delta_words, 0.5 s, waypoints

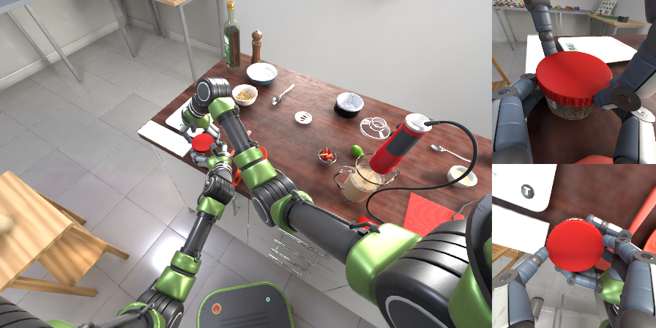R -159 634 523, 1 100 -1, 99 -1 -10, 75, tips 0 -45 145, 12 47 146, -12 47 146. L -155 673 523, -58 29 76, 80 1 60, 68, tips 0 41 145, 12 -43 147, -12 -44 147. Base. Head -9 56. Camera 696, 0 83 56, 100 0 0

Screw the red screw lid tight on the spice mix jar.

R up 1 cw 4 close 14t500528495i500475497m500475497 L up 1 ccw 3 close 15t500473494i500524497m500523497 B500500500
